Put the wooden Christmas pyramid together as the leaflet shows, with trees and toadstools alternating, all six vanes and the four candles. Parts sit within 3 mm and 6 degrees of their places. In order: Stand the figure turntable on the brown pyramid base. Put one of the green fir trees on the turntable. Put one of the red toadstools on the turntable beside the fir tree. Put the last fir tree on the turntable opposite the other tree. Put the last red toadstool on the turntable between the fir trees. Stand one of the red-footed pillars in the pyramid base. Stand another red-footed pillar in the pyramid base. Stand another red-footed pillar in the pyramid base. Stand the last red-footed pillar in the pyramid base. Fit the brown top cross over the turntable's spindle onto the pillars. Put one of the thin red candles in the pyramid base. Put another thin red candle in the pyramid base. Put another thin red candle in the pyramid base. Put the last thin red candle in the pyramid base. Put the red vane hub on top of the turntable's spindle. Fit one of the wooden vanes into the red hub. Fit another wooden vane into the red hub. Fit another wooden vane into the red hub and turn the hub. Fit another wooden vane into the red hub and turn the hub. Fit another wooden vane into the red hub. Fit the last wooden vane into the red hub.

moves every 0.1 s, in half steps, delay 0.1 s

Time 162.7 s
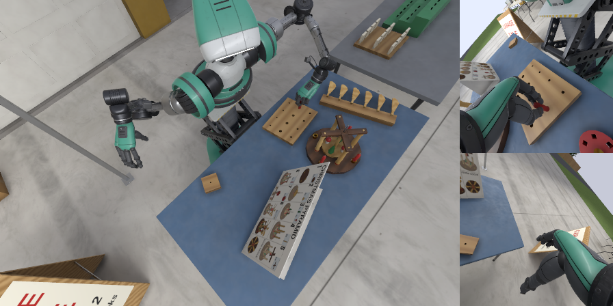C561 R393668346500600500493500400096t515488623i521606624m504606625r487607622l472604602e369685415 L569729440500600501583500556005t515464624i524446626m506443625r490460561l479461555e572661529

L500492500r500499497l500499498
L500480500
L502466496500498500500
L503460488500496500500r499499499l500499499
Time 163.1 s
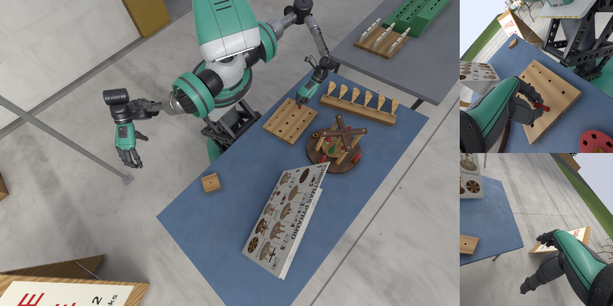C561 R393667346500600500493500400096t515488623i521606624m504606625r487607622l472604602e369685415 L569727440500600501583500556005t515465624i524446626m506443625r490459558l479460552e572660529

L508460464500492500500
L516464432502484501500
L524466405502476501500r500499499
L526468395500472500500e542576423
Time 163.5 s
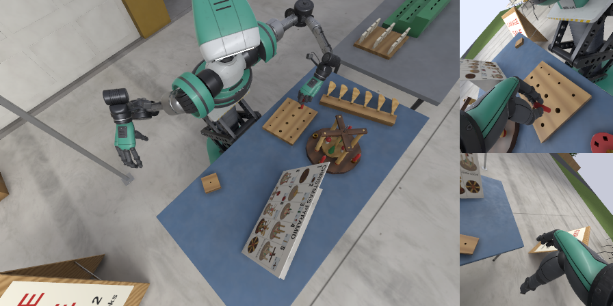C561 R393667346500600500493500400096t515488623i521606624m504606625r487607622l472604602e369685415 L570720433500600502579499561005t515465624i524446626m506443625r490458557l478459551e575665525

L525472393499470497500
L523476392499470497500
L520486390500470500500
L519496388498472499500
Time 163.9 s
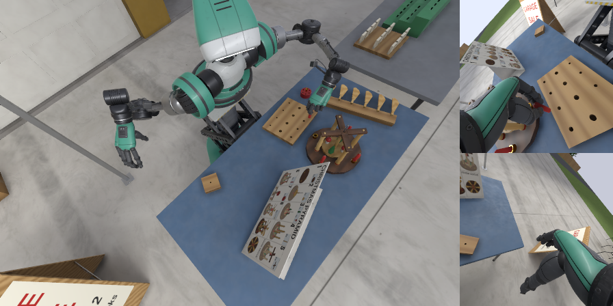C561 R393667346500600500493500400096t515488623i521606624m504606625r487607622l472604602e369685415 L576714409499600502564499577005t515465624i524446626m506443625r490457556l478459551e584682503

L516510404499476497500
L511526433499482497500
L506530463
L504522482498494499500
